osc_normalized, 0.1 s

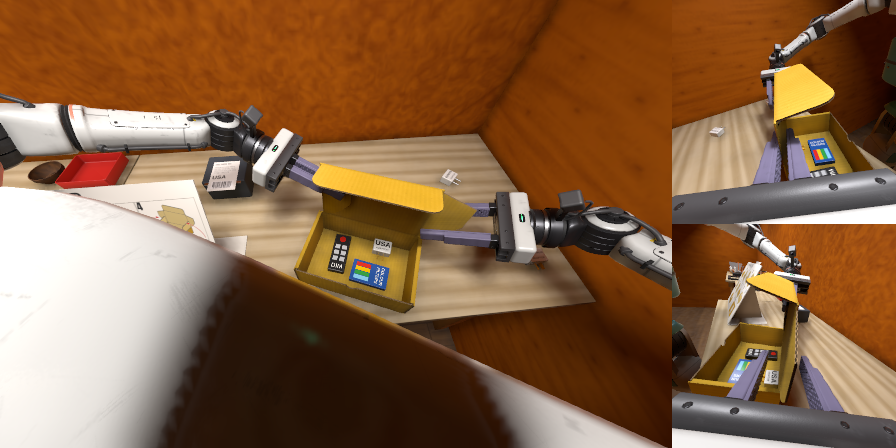R 451 -43 947, -10 93 -34, 99 11 0, 54. L 427 151 980, 10 -93 -35, -99 -10 0, 10. Base. Head 24 57. Camera 134 29 1343, 49 22 -84, 41 -91 0

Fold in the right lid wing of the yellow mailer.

[0.010, -0.113, 0.034, 0.000, 0.000, 0.000, 0.16, 0.000, 0.000, 0.000, 0.000, 0.000, 0.000, 0.92, 0.000, 0.000, 0.000, 0.000, 0.000]
